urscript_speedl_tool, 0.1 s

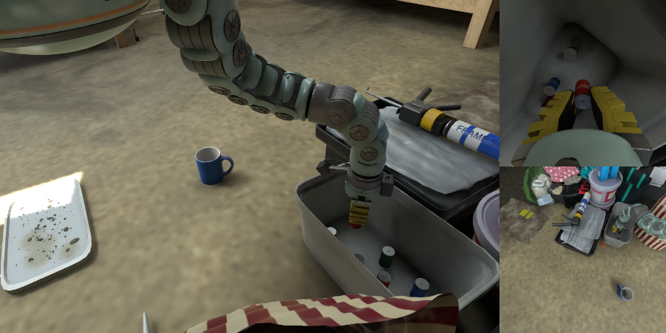R 201 538 494, 1 100 0, 31 0 95, 17. Camera 658, -5 62 78, 100 8 0

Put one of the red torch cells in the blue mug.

speedl(in_tool([0.103, 0.047, -0.199, 0.00, 0.00, 0.05]), a=5)
rq_move(234)
